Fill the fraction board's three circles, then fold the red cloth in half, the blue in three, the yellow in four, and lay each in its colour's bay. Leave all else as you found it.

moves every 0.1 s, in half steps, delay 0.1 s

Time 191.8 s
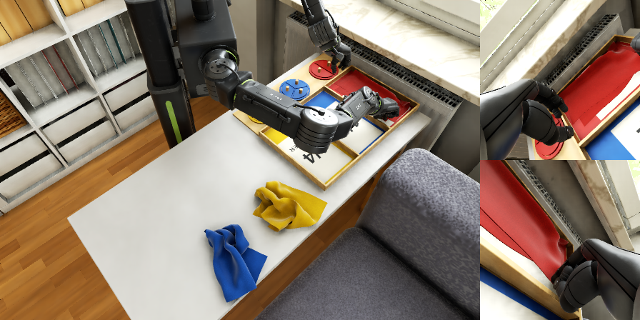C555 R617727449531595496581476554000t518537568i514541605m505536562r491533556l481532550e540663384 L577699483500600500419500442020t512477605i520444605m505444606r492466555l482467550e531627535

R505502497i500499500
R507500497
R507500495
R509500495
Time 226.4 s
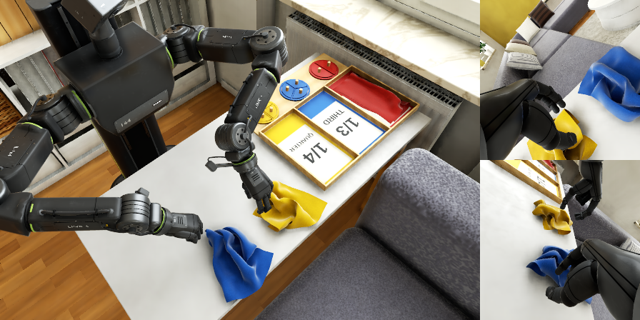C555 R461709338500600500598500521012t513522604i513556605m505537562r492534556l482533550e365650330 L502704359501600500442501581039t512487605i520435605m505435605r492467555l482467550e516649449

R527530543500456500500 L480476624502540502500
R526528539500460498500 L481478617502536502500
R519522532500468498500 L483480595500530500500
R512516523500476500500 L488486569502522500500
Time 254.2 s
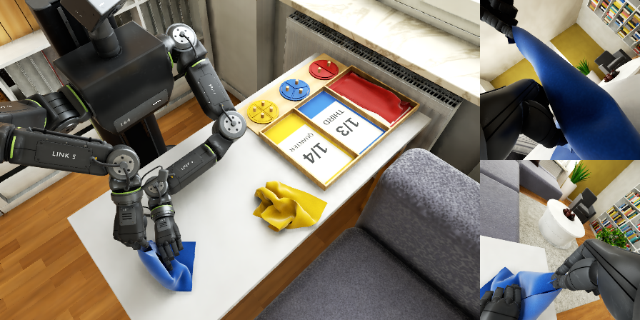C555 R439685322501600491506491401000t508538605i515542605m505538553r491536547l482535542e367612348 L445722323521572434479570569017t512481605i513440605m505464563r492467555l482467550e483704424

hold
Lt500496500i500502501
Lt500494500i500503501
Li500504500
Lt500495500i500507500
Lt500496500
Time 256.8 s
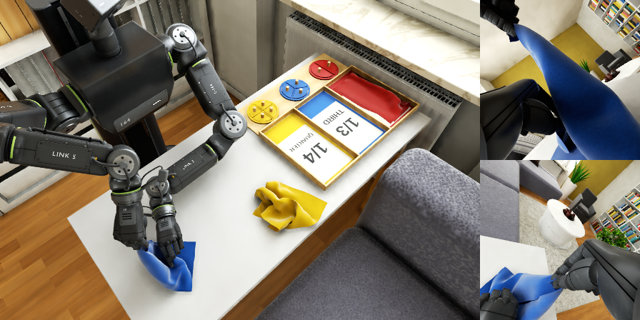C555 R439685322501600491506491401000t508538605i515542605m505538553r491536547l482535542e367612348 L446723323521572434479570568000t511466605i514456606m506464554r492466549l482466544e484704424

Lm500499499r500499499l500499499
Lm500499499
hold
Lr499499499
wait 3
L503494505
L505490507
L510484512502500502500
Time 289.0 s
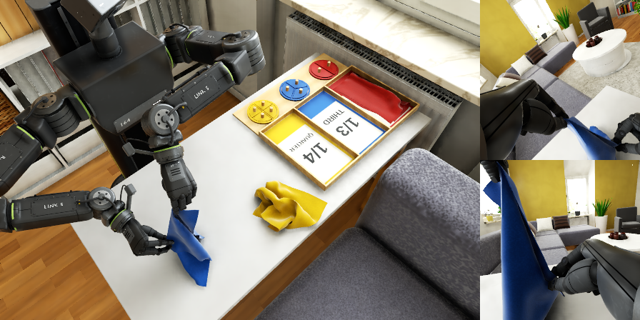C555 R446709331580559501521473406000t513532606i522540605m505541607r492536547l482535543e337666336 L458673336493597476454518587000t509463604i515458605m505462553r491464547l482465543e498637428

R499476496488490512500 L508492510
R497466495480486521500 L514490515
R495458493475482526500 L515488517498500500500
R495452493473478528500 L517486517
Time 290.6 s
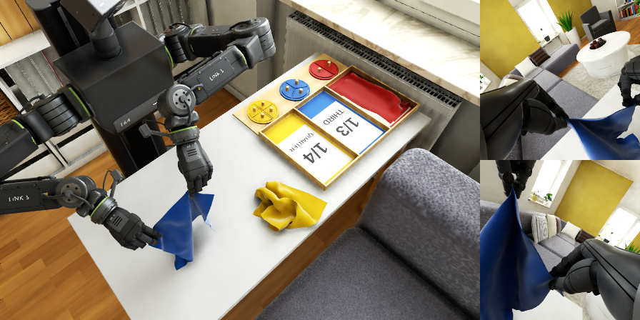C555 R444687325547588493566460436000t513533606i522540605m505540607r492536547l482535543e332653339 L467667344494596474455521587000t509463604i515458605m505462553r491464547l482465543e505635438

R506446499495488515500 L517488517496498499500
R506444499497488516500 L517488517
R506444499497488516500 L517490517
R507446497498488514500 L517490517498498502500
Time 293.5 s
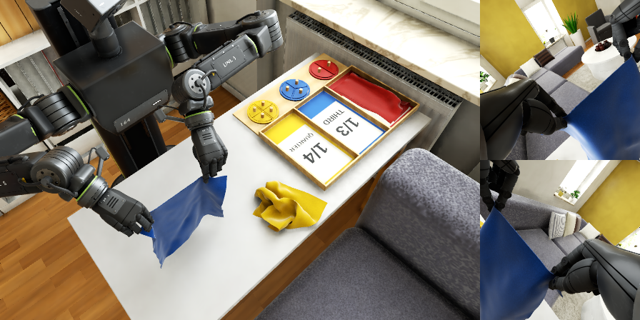C555 R446663323525597495585476453000t513533606i522540605m505540607r492536547l482535543e341638339 L475663350494595470453524585000t509463604i515458605m505462553r491464547l482465543e510635446

R530500469493500495500 L530506467489502496500
R538500460491500494500 L538508458487502494500e502518490
R543500455489500492500 L541510454485502493500e502520488
R545502453489502492500 L543510451485502493500e500522486
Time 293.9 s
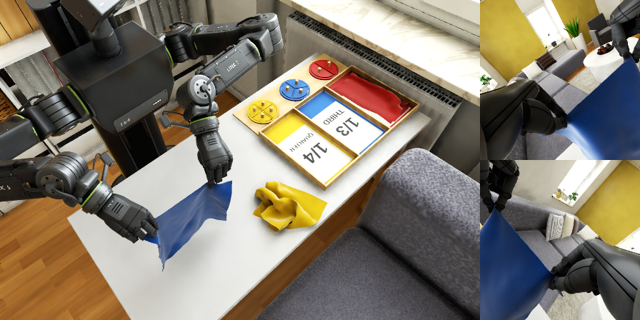C555 R450663319527596492584473454000t513533606i522540605m505540607r492536547l482535543e344638338 L479664346495594466454528584000t509463604i515458605m505462553r491464547l482465543e511637445

R547500454487502492500 L543510451485502493500e501526484
R547502454487502492500 L543512451485504493500e501528482
R547502454487502492500 L543512451483504493500e501530482
R543504455490500490500 L543512455483502493500e499526482
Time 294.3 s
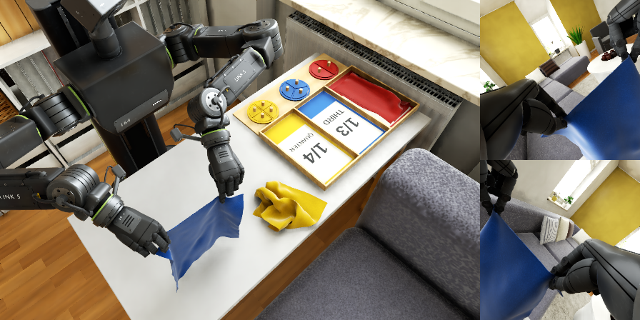C555 R456663312530595487583468454000t513533606i522540605m505540607r492536547l482535543e350637336 L485665339497592460455534583000t509463604i515458605m505462553r491464547l482465543e510641443

R540508458490500490500 L540514458485502493500
R535510462490500488500 L535514462485500493500
R532514467490500486500 L533516465487500494500
R532514469492500486500 L532516469487500494500
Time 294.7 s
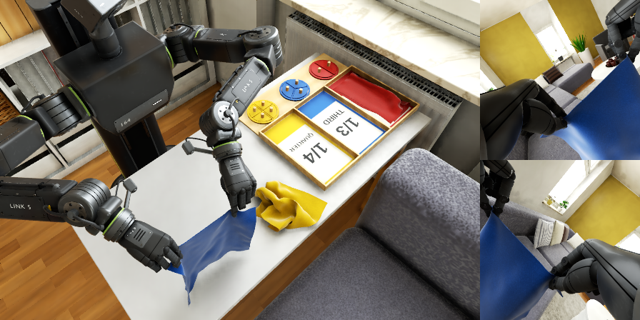C555 R463664304534592482581461456000t513533606i522540605m505540607r492536547l482535543e355637335 L492667330500588453458543580000t509463604i515458605m505462553r491464547l482465543e510644440

R530518471492500486500e524510492 L530518471487500494500
R527516474492502486500 L527518474487500494500
R522520480494500489500 L522520480489500494500
R512520490495500491500 L512522490
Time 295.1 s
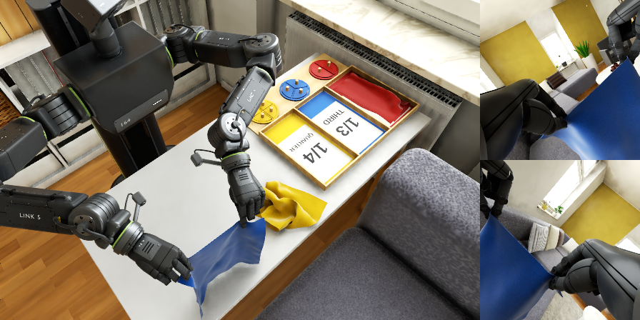C555 R468667299540589478578454458000t513533606i522540605m505540607r492536547l482535543e359639334 L497670325503585447460549577000t509463604i515458605m505462553r491464547l482465543e510648438

R502524500497500493500 L502524500494500497500
R492526509 L494526509
R487528516 L487526516
R484528520 L484528520
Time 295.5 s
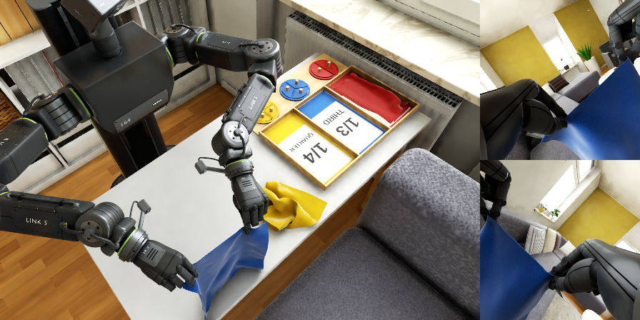C555 R470671297544587476576450459000t513533606i522540605m505540607r492536547l482535543e359642333 L498674324505583445461553575000t509463604i515458605m505462553r491464547l482465543e511652438

R482528521 L482528521
R480528523 L482528523
R477528524 L479528525e508512512
R477528526 L477526526
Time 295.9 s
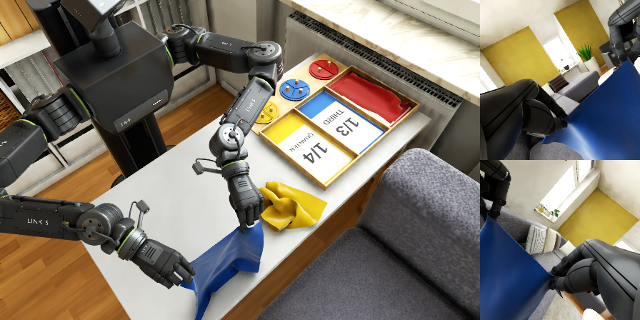C555 R468675299544586476576450459000t513533606i522540605m505540607r492536547l482535543e356645332 L496677326505583444461553575000t509463604i515458605m505462553r491464547l482465543e512655439

R477528528 L477526528502500498500
R477526528 L475526528
R475528528 L475526528
R475528528 L475526528502500498500
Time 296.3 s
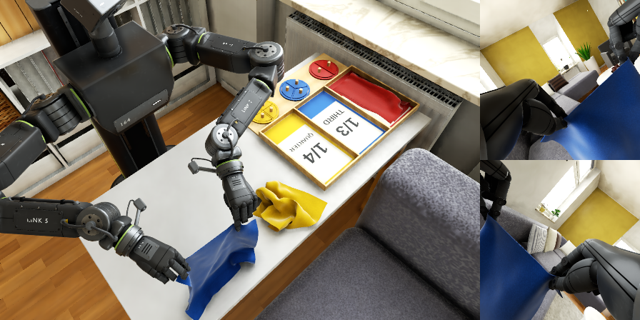C555 R464679304544586476576450459000t513533606i522540605m505540607r492536547l482535543e352648332 L492682330506583445461553575000t509463604i515458605m505462553r491464547l482465543e513657441

R475528528 L475526528
R475526528 L475524528502500498500
R475526528 L475526528
R475526528 L477526528502500498500
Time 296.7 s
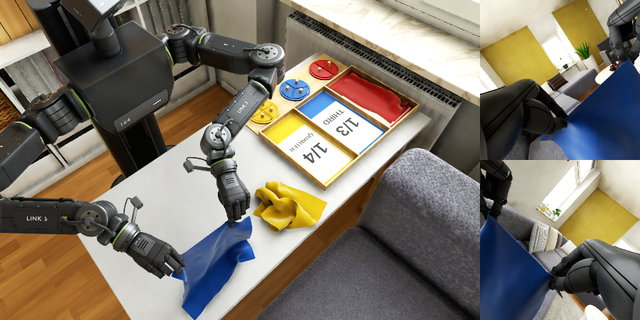C555 R460684307544586476576450459000t513533606i522540605m505540607r492536547l482535543e348652333 L488686334506584445461552576000t509463604i515458605m505462553r491464547l482465543e514659442

R476528530 L477526528504500499500e502508502
R476528530 L477524528e502508502
R476528530 L475524528e502508502
R475528528 L475526528502500498500e502510502
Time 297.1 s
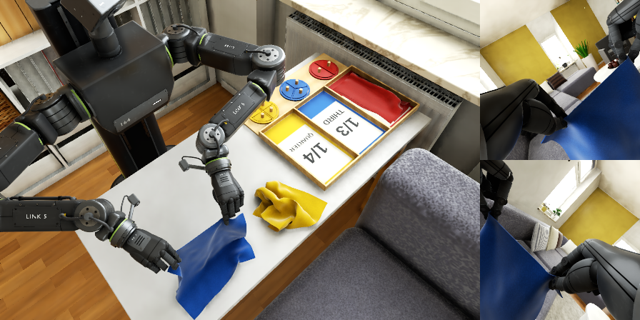C555 R456688311544586476576450459000t513533606i522540605m505540607r492536547l482535543e344654334 L485690338507584447462552577000t509463604i515458605m505462553r491464547l482465543e515661443

R475528528 L475526528
R475528528 L475526528502500498500
R475526528 L475524528
R477526526 L477524528502500498500
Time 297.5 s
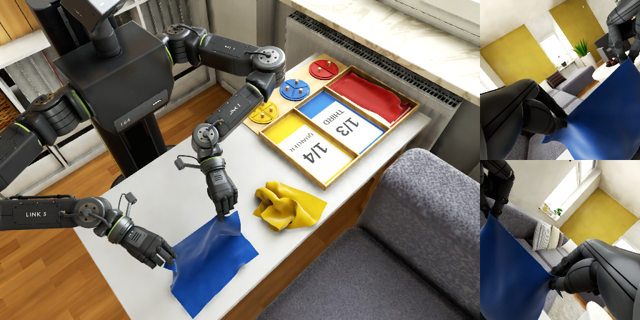C555 R452693315544586476576450459000t513533606i522540605m505540607r492536547l482535543e340657335 L481695342508585448462551577000t509463604i515458605m505462553r491464547l482465543e515663443

R477524526 L477522526
R482520521 L482518523
R485516518 L487514518
hold
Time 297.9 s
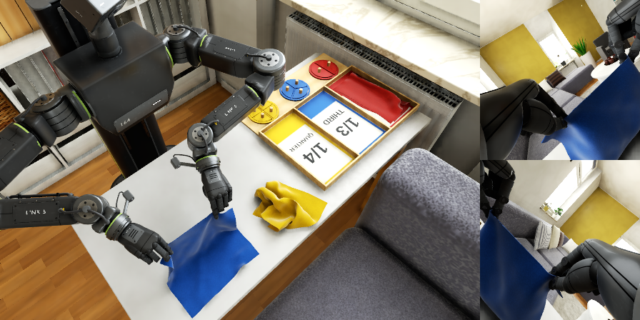C555 R449697319544586476576450459000t513533606i522540605m505540607r492536547l482535543e337660336 L477698346509585448462551577000t509463604i515458605m505462553r491464547l482465543e515665443

L495504507
hold
hold
hold
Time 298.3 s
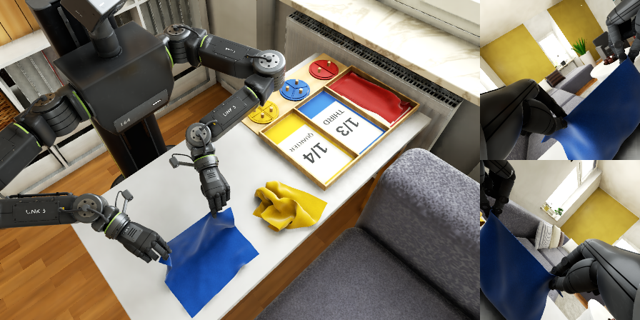C555 R448698320544586476576450459000t513533606i522540605m505540607r492536547l482535543e336661336 L476699347508585449462550578000t509463604i515458605m505462553r491464547l482465543e515666443

hold
R497500504 L499502504
R495506507 L497506508
R492512513 L492512513502500498500
R487520516 L487518516
R484524520 L482524519503502496500e497506495
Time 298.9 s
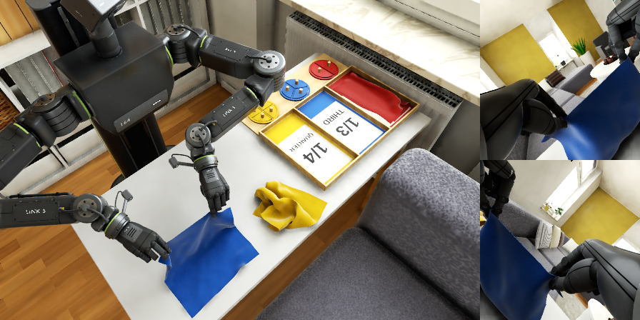C555 R447699321544586476576450459000t513533606i522540605m505540607r492536547l482535543e335661337 L476700347509585449462550578000t509463604i515458605m505462553r491464547l482465543e515666443

R482530523 L482526521
R480530523 L482528523501500496500
R479532525 L479528525501500496500
R479532525 L479530525503500496500
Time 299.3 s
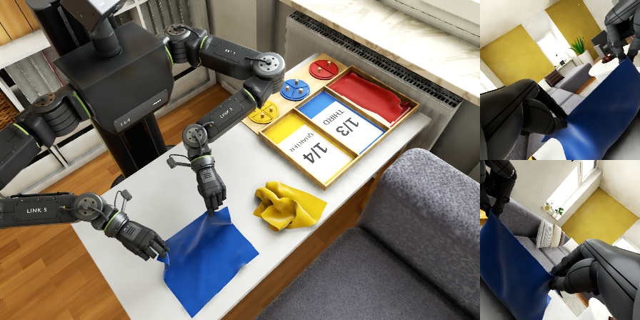C555 R445703323544586476576450459000t513533606i522540605m505540607r492536547l482535543e333663338 L473704350510586450464550578000t509463604i515458605m505462553r491464547l482465543e515668443

R480532523500500502500 L480530523
R480532523 L480530523503500496500
R480532523 L480528523
R480530523 L481528525503500496500
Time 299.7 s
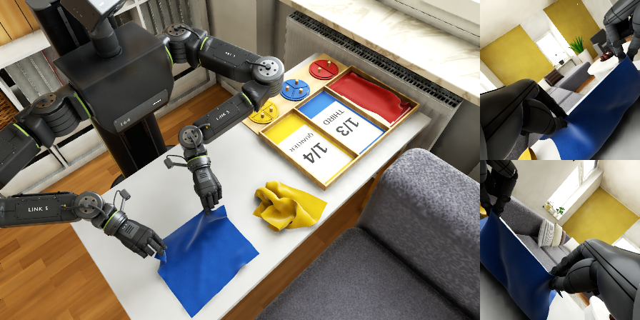C555 R442708326544587476576450459000t513533606i522540605m505540607r492536547l482535543e331665339 L470708353511586451464550579000t509463604i515458605m505462553r491464547l482465543e514671443

R479530525 L479528525e497512495
R479530525 L479528525503500496500
R479530525 L477528524
R477530526 L477528526503500494500e490510486
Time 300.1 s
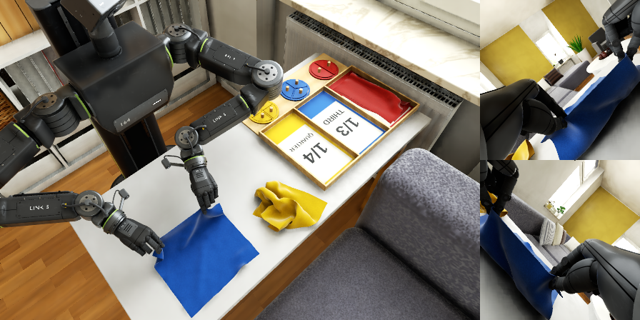C555 R438713330544587476576450459000t513533606i522540605m505540607r492536547l482535543e329667340 L467713357513587452465550580000t509463604i515458605m505462553r491464547l482465543e513673442

R477528526 L471526527e482456462
R477526528e489504506 L469526527503498494500e450360418
R477524528 L471526527e413300393
R475524526 L477524526503496494500e376294386
